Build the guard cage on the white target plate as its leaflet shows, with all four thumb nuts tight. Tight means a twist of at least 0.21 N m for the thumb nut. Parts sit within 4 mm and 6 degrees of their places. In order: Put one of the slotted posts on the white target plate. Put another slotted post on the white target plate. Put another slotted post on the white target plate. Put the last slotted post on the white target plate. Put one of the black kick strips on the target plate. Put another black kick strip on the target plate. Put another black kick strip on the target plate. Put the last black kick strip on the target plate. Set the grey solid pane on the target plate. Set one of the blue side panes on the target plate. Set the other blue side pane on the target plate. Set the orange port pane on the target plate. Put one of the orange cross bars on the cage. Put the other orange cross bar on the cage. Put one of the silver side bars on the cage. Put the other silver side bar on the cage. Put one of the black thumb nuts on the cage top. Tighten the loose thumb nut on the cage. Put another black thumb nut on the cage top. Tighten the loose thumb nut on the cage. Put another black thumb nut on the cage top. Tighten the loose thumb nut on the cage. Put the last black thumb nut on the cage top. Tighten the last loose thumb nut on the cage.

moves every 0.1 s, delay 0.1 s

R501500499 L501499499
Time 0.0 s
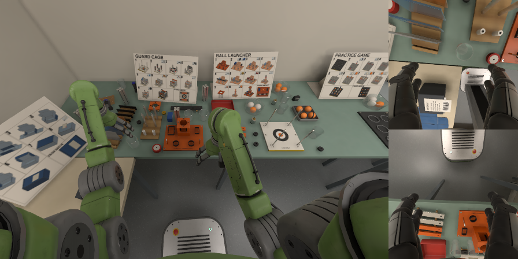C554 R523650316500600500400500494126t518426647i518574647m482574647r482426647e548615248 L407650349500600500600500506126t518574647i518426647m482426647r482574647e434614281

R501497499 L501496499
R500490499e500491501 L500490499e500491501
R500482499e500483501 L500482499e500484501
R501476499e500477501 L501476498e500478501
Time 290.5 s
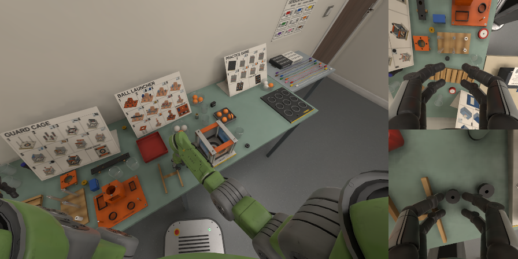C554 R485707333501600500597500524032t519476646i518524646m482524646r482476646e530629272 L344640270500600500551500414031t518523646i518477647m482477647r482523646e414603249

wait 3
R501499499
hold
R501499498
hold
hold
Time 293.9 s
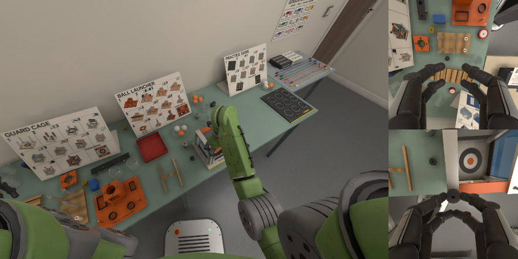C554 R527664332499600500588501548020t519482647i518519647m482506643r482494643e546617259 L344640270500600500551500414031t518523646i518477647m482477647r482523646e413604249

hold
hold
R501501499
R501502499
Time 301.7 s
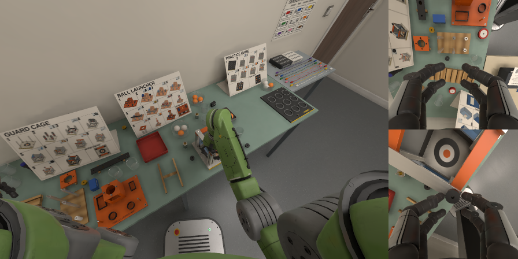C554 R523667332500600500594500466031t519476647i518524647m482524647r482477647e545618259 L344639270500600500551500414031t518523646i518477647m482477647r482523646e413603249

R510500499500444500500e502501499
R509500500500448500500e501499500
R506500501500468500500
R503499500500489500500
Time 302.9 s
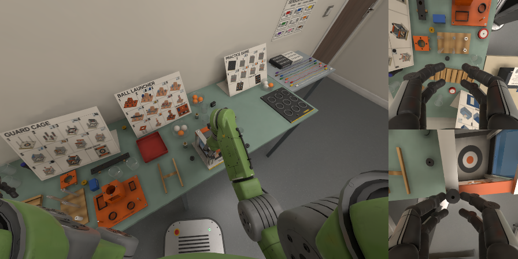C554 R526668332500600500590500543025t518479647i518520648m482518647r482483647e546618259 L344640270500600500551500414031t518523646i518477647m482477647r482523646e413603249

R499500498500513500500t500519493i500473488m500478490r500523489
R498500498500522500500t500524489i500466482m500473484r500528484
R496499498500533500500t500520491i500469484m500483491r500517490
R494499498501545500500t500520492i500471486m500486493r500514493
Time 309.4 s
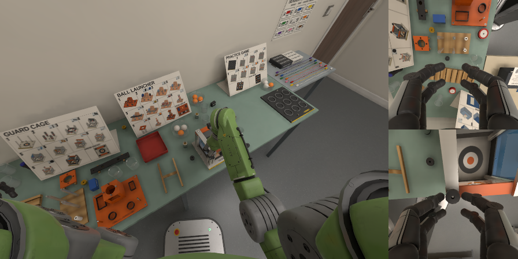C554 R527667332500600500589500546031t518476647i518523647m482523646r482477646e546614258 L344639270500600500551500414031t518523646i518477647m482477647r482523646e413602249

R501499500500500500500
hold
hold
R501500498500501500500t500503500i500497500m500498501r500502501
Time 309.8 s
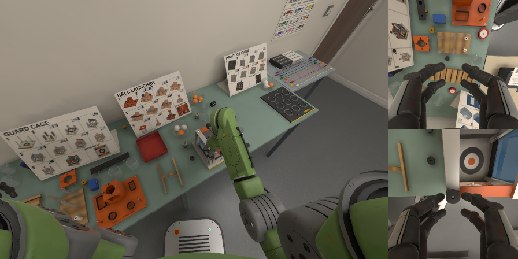C554 R527667332500600500587500550031t518476647i518523647m482523646r482477646e546614258 L344639270500600500551500414031t518523646i518477647m482477647r482523646e413602249

R501500498500502500500t500506500i500495500m500496501r500504501
R501499499500503500500i500495500m500495500r500505500e500505501
R501499499500504500500t500501500i500495500m500494500r500506500
R500499499500507500500t500506497i500492497m500493497r500507497
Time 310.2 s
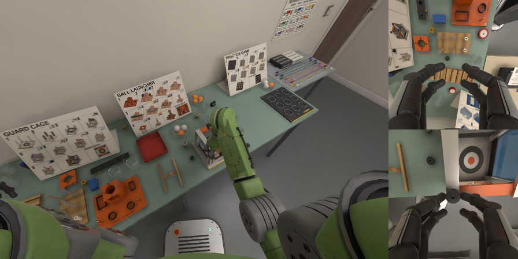C554 R527667332500600500588500548025t518480647i518521647m482520647r482480647e546614258 L344638270500600500551500414031t518523646i518477647m482477647r482523646e413602249

R499500498500513500500t500515494i500480492m500481492r500519492
R498500498500523501500t500523490i500470485m500473486r500527486
R496499498501534501500m500479489r500521489
R494499498501545500500m500485492r500515492
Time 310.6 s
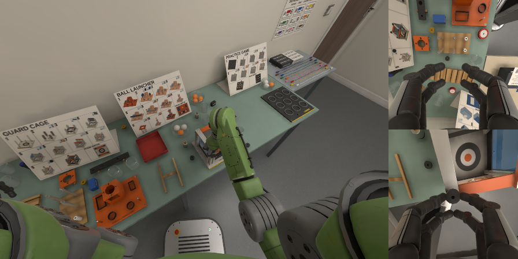C554 R526666332500600499596500528021t518482646i518518646m482506642r482494642e546615258 L344638270500600500551500414031t518523646i518477647m482477647r482523646e413601249

R493499500500553500500t501520492i500473488m500486494r500513494
R493499502500557500500t501519492i500474488m500488494r500512494
R493499504500559500500t501518493i500475489m500489495r500511495
R494499505500558500500t500517493i500476490m500490495r500511495
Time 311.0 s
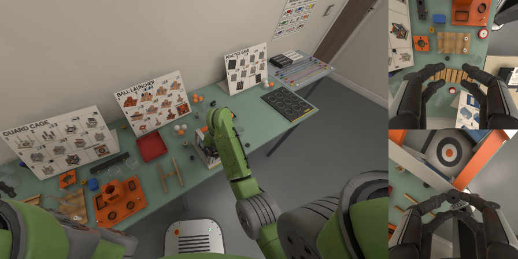C554 R523666332500600500589500454020t518482646i518518646m482505642r482494642e545620260 L344638270500600500551500414031t518523646i518477647m482477647r482523646e413601249

R496499507500558500500t500516494i500477491m500491496r500510496
R498499508500558500500i500478491r500509496
R499499508501558500500t500515494i500478491m500492496
R501499508501558500500i500479491m500493496r500508496
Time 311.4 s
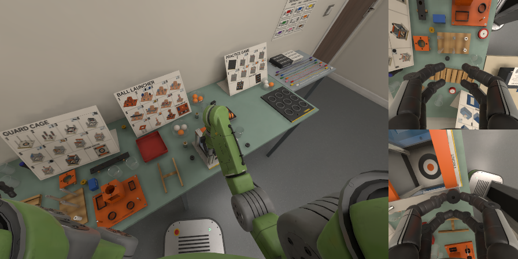C554 R520666335500600499522499402020t518482646i518519647m482506642r482494642e543624265 L344638270500600500551500414031t518523646i518477647m482477647r482523646e413602249

R503499508500558500500t500513495i500480492m500494497r500507497e498503508
R505499507500558500500r500506497e499498506
R507499506500559500500i500481492e500500506 Le500499500
R508500505500559500500i500481493m500495498e501502505 Le500498500
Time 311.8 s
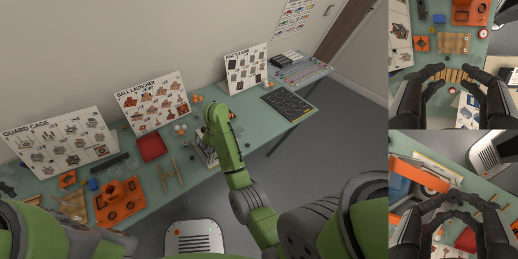C554 R521667339500600500439500421021t518482646i518519647m482506642r482494642e542626268 L344638270500600500551500414031t518523646i518477647m482477647r482523646e413602249

R509499503500558500500r500505498e502500501
R510499501500558500500t501512496i500482493e502498499
R510500499500558500500e503500498
R510500497500558500500e503501496
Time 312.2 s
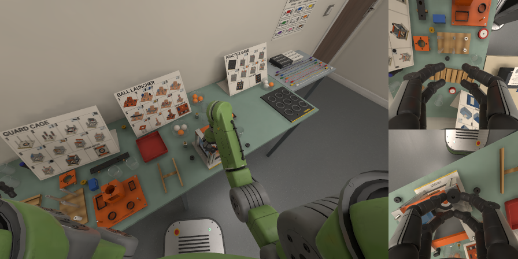C554 R524667341500600500401500486021t518482646i518519647m482506643r482494643e543626269 L344638270500600500551500414031t518523646i518477647m482477647r482523646e414601249

R509500495500558500500e503501494
R508500494500558500500e502500493
R507499492500558500500i500483493m500496498r500504498e502501493
R505499491500558500500i500484494e502501492
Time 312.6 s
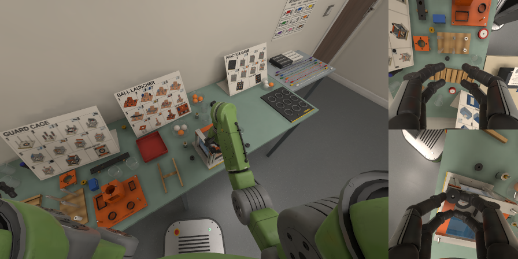C554 R528667339500600500434500575021t519482647i518518646m482506643r482494643e545627267 L344638270500600500551500414031t518523646i518477647m482477647r482523646e414601249

R503500491500559500500e502501493
R501500490500558500500t500511496m500497499r500503499e501502493
R499499491500554500500e500504493
R499500494500534500500e500504497
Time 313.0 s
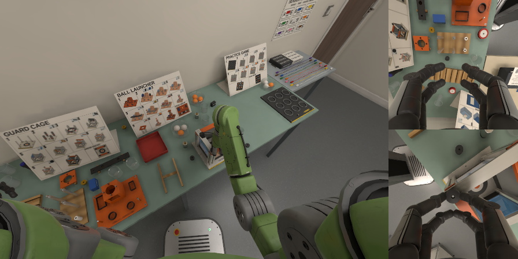C554 R529667336500600500515500599021t519482647i518519646m482506643r482494643e545628264 L344639270500600500551500414031t518523646i518477647m482477647r482523646e414602249

R500500498500512500500e500502499
Ri500485495
hold
Rt500508497i500489496m500498499r500502499
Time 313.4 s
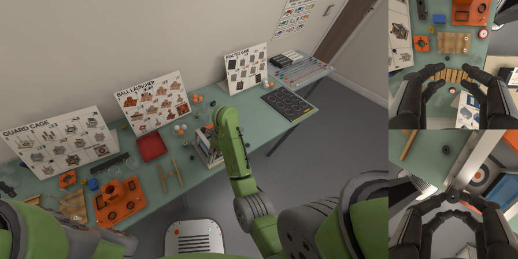C554 R529667334500600500544500590021t518482647i518519646m482507643r482493643e545628263 L344638270500600500551500414031t518523646i518477647m482477647r482523646e413601249

R501499500500498500500t500503499i500496499m500499500r500501500
R502499500500495500500t500499500i500501500m500501500r500499500
R502500501500487500500t500499500i500501500m500501500r500499500
R502500503500477500500t500498500i500502500m500502500r500498500
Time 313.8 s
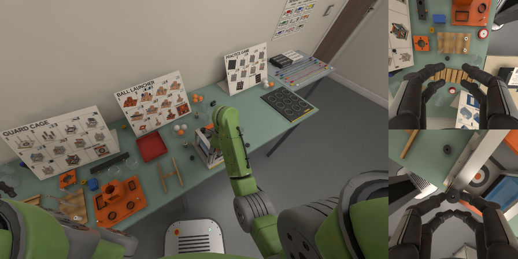C554 R529666334500600500538500592024t518480647i518520647m482507643r482493643e545628263 L344638270500600500551500414031t518523646i518477647m482477647r482523646e413601249

R502500505500462500500t500498500i500502500m500503500r500497500
R502499507500450500500t500495500i500505500m500508501r500492501
R500499507500446501500t500496499m500511502r500489502
R498499507500445501500t500499500i500501500m500511503r500489503
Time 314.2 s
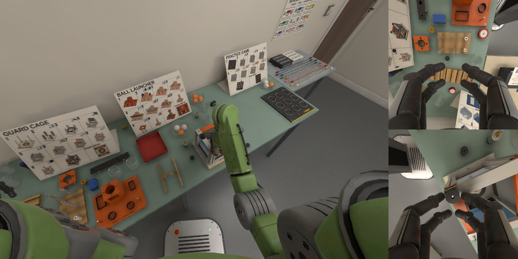C554 R529666337500600499478501598032t518476647i518524647m482512644r482488644e545625265 L344638270500600500551500414031t518523646i518477647m482477647r482523646e414601249

R497500506501445500500m500508502r500492502
R495500505501444500500t500502500
R493499504500445500500m500503501r500497501
R493499502500445500500
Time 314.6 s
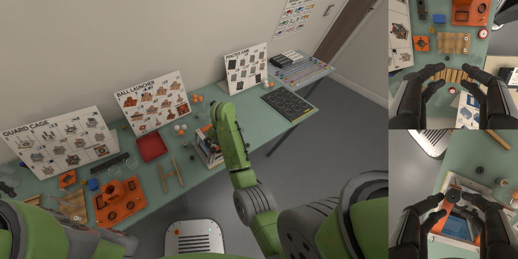C554 R527667340500600500413500549031t518476647i518524647m482522646r482478646e544621267 L344638270500600500551500414031t518523646i518477647m482477647r482523646e414601249

R493500500500445500500e498489500
R492500498500445501500
R493499497500445501500
R494500495500445500500
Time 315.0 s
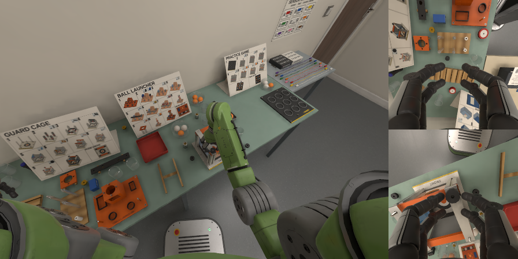C554 R523668340500600500405500468031t518477647i518524647m482523647r482477647e544618267 L344639270500600500551500414031t518523646i518477647m482477647r482523646e414602249

R494499494500445500500
R495499493501445500500e500500495
R497499491500445501500e501504494
R499499490500445500500e501503494
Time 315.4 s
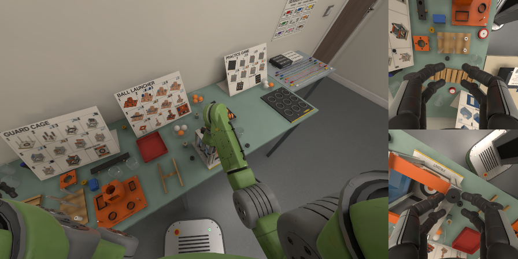C554 R520667338500600500460500408031t518477647i518524647m482523647r482477647e543615265 L344639270500600500551500414031t518523646i518477647m482477647r482523646e414602249

R501499491500444500500e501502493
R503500491500444500500e502503493
R504500491500445500500e502502493
R505500491500445500500e503502493
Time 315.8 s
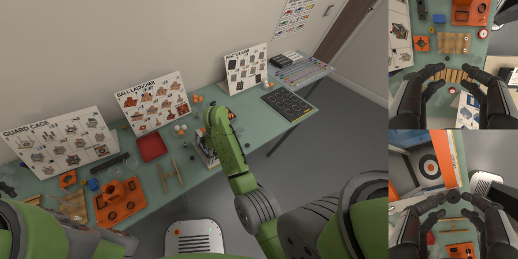C554 R521667334500600500541500409031t518477647i518524647m482523647r482477647e544616262 L344638270500600500551500414031t518523646i518477647m482477647r482523646e414601249

R507500493500445500500e503503494
R508500495499448500500e502502496
R506499497499467500500e501501498
hold
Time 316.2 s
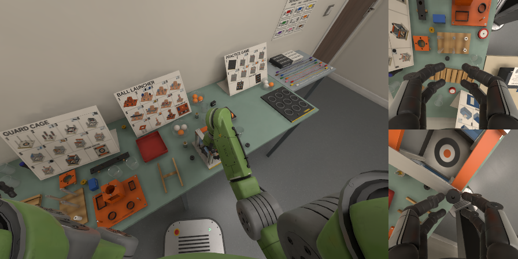C554 R523667332500600500593500463031t518477647i518524647m482523647r482477647e545617260 L344638270500600500551500414031t518523646i518477647m482477647r482523646e414601249

hold
hold
Rt500506500i500494500m500494500r500506500
R501500499500501500500t500512500i500488500m500488500r500512500
R500500499500503500500t500504499i500494499m500494499r500506499
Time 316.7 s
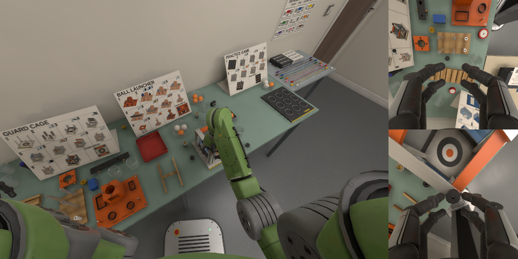C554 R523666332500600500594500467029t518478647i518523647m482522647r482478647e545617260 L344638270500600500551500414031t518523646i518477647m482477647r482523646e414601249

R500500499500505500500t500510495i500484493m500485493r500515493
R500500499500508500500t500519490i500471485m500477487r500523487
R499499500501513501500t500524488i500466481m500473484r500527484
R498499501501523500500i500467482m500481489r500519489
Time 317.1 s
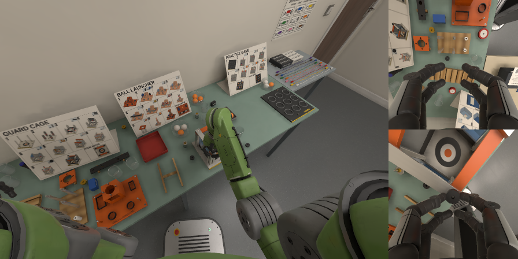C554 R523667332500600499591499460021t518481646i518518646m482506641r482494641e545618260 L344638270500600500551500414031t518523646i518477647m482477647r482523646e414601249

R497499502500533500500t500525489i500466482m500480489r500520489
R496499504500542500500
R496499505500549500500
R497499506500552500500
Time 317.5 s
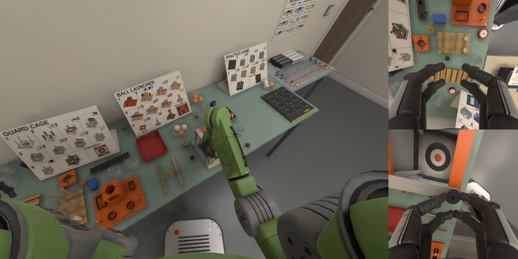C554 R521667333500600500563500422020t518483646i518518646m482505641r482495641e544620262 L344638270500600500551500414031t518523646i518477647m482477647r482523646e414601249

R499499507501553500500
R500499507501553500500
R502499507500552500500
R504499507500552500500
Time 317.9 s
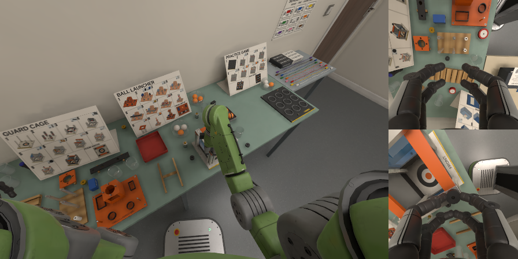C554 R520667336500600500499500400019t518483646i518518646m482505641r482495641e543624266 L344638270500600500551500414031t518523646i518477647m482477647r482523646e413601249

R505499506500553500500
R506499505500553500500e500501505
R507499504500552500500e501497503
R508499503500552500500e501499502
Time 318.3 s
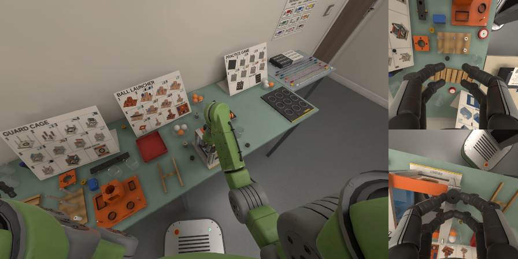C554 R522667340500600500421500438019t518483646i518518646m482505641r482495641e543627269 L344638270500600500551500414031t518523646i518477647m482477647r482523646e414601249

R509499502500553500500e502500501
R509499500500553500500e502500499
R509499498500553500500e502500497
R509499497500553500500e502500496
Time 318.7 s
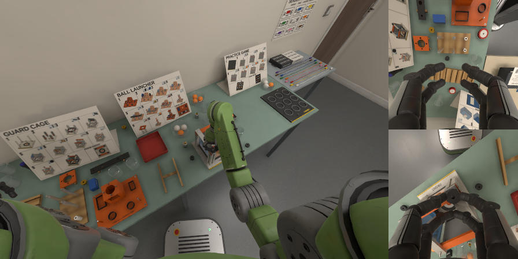C554 R525667341500600500401500513019t518483646i518518646m482505641r482495641e543627269 L344638270500600500551500414031t518523646i518477647m482477647r482523646e413601249

R508499496500551500500e502500496
R506499495500543500500e502501496
R504499496500534500500e501500497
R504499496500530500500e501500496
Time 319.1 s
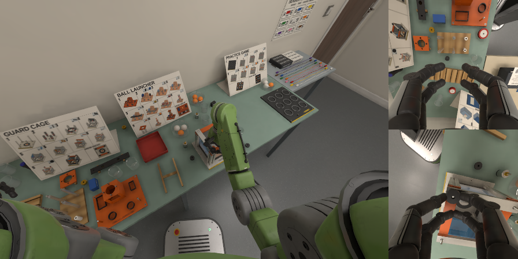C554 R528668339500600500434500576019t518483646i518518646m482505641r482495641e545628267 L344639270500600500551500414031t518523646i518477647m482477647r482523646e414602249

R504499495500529500500e501500497
R503499495500529500500e501501496
R502499495500529500500e501499496
R502499495500530500500e501499496
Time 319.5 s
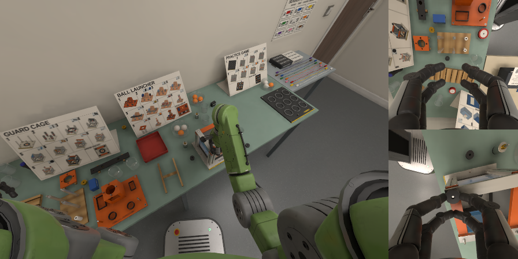C554 R529668337500600500473500596019t517482646i518518646m482505641r482495641e545628266 L344639270500600500551500414031t518523646i518477647m482477647r482523646e414602249

R501499495500528500500e501501497
R501499497500517500500t502525488i499466483e500502499
Ri499466483
Ri498466483
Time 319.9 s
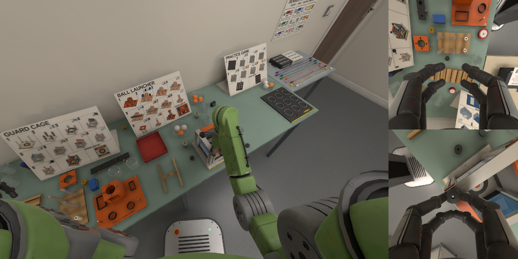C554 R529668336500600500509500600019t517482646i518518646m482505641r482495641e545628264 L344639270500600500551500414031t518523646i518477647m482477647r482523646e413602249

Ri498466483
Ri498466482
Ri498466483
Ri498466483
Ri498466483
Ri498466483
Ri498466483
Ri497466482
R501499499501504500500i497466482
R501499497501515500500i497466483
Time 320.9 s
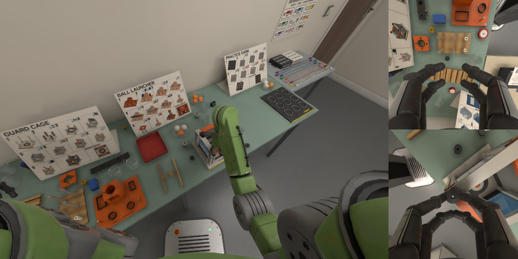C554 R529668336500600500509500600019t517482646i518518646m482505641r482495641e545628264 L344639270500600500551500414031t518523646i518477647m482477647r482523646e413602249

R500499495500525500500i497466483
R500499497500519500500i497466482
Ri497466482
Ri497466482
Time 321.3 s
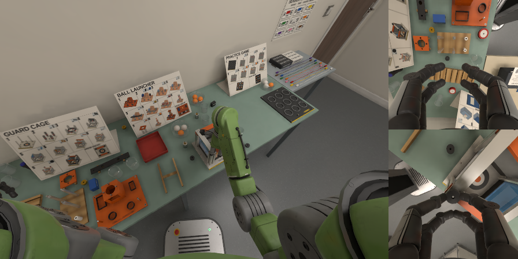C554 R529668335501600500532500595020t517482646i518518646m482505641r482495641e545630264 L344639270500600500551500414031t518523646i518477647m482477647r482523646e414602249

Ri497466482
Ri497466482
Ri496466482
Ri496466482
Ri496466482
Ri496466482
Ri496466482
Ri496466482
Rt501519492i497473488m500485492r500515492
Rt501507498i499490497m500494498r500506498
Rt500499500i500501500m500501500r500499500
R502499499t500499500
Rt500499500i500502500m500501500r500499500
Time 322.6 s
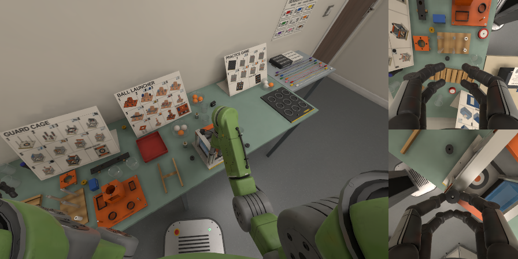C554 R529667335501600500533500594023t517480647i518519647m482507642r482493642e545630264 L344639270500600500551500414031t518523646i518477647m482477647r482523646e414602249

Rt500499500i500502500m500502500r500498500
R501498499t501495499i500505500m500508501r500492501
R501491499t501495499m500512503r500488503
R500484499i500503500m500513504r500487504
R499484499500495500500t501500500m500510503r500490503
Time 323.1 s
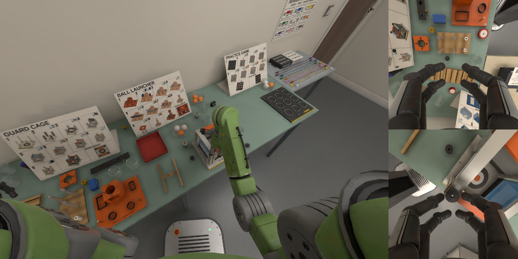C554 R529666335501600500534500594032t518475646i518524647m482513643r482487643e545629264 L344639270500600500551500414031t518523646i518477647m482477647r482523646e414602249

R498487499500487500500
R496493499500474500500m500503501r500497501
R493498500500463500500
R491500500499456500500m500501500r500499500
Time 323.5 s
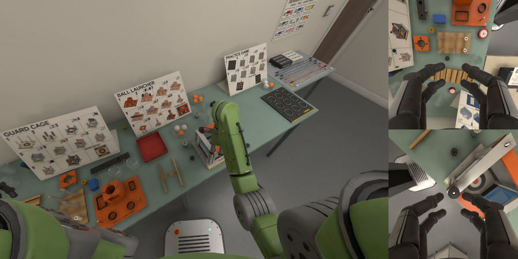C554 R528660335501600500513499599033t518475646i518524647m482523646r482477646e545624264 L344639270500600500551500414031t518523646i518477647m482477647r482523646e414602249

R491499500499453500500m500501500r500499500
R491499500500453501500
R491500500500453501500
R491500499500452500500
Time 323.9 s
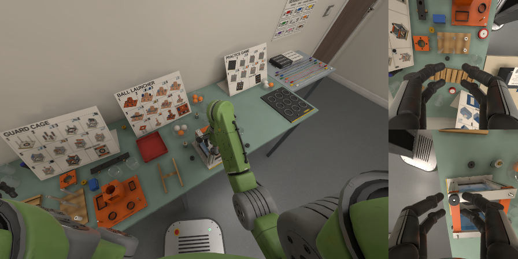C554 R523660335500600500447500585033t519475646i518524647m482524646r482476646e544621265 L344639270500600500551500414031t518523646i518477647m482477647r482523646e414602249

R491499499500452500500
R490500500500453501500
R490500500500453501500
R491499500500452500500
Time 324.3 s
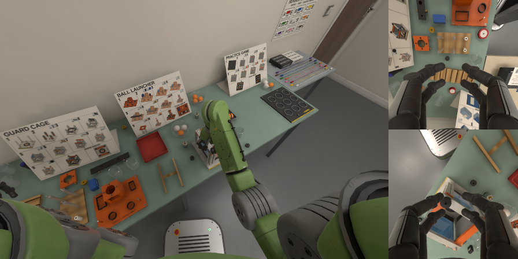C554 R519661336500600500404500529033t519475646i518524647m482524647r482476647e543618265 L344639270500600500551500414031t518523646i518477647m482477647r482523646e414602249

R491499500500452500500
R491499500500452501500
R491499500500452501500e497498502
R491500500501453500500e496501503
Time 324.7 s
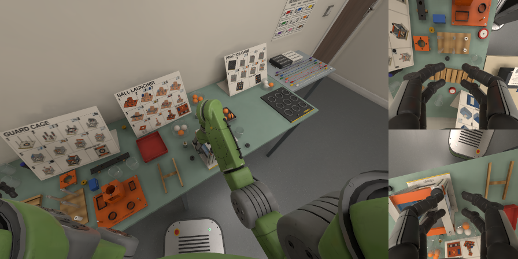C554 R514661336500600499409500458033t519475646i518524647m482524647r482476647e541614266 L344639270500600500551500414031t518523646i518477647m482477647r482523646e414602249

R490500500501453500500e496500503
R491499500500452501500e496499504
R491499500500452501500e496498504
R491500499500452500500e496498503
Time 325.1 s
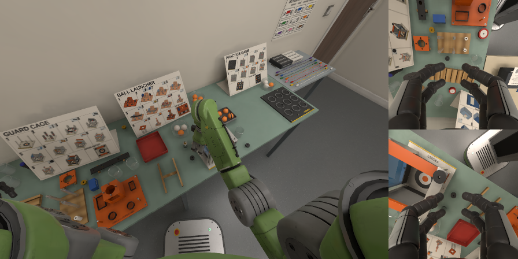C554 R510660336500600500460500408033t519475646i518524647m482524647r482476647e540614267 L344638270500600500551500414031t518523646i518477647m482477647r482523646e414601249

R491500500500452500500e495499504
R491501500500453500500
R491501500500453500500e496497503
R491501500500452501500e496499503
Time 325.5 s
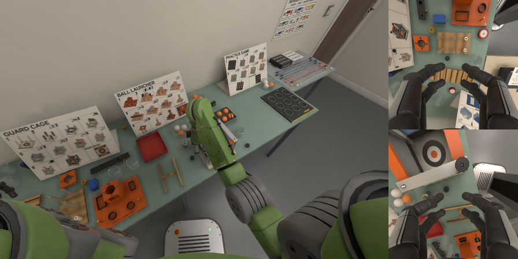C554 R506661337500600499522499402033t519475646i518524647m482524647r482476647e538613269 L344639270500600500551500414031t518523646i518477647m482477647r482523646e414602249

R491502499500452501500
R491503499501453500500e496500502
R491507500501455500500e496502503
R493520500500463501500
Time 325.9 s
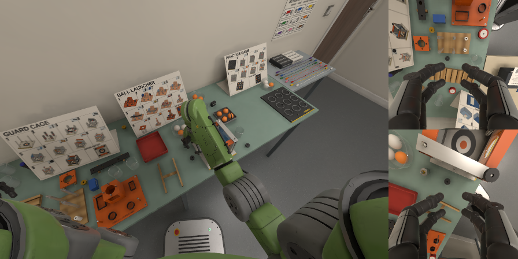C554 R500662337501600500586499449033t519475646i518524647m482524647r482476647e536612270 L344638270500600500551500414031t518523646i518477647m482477647r482523646e414601249

R495533499500473501500
R498544499500485500500
R500547499
R502538499501500501500
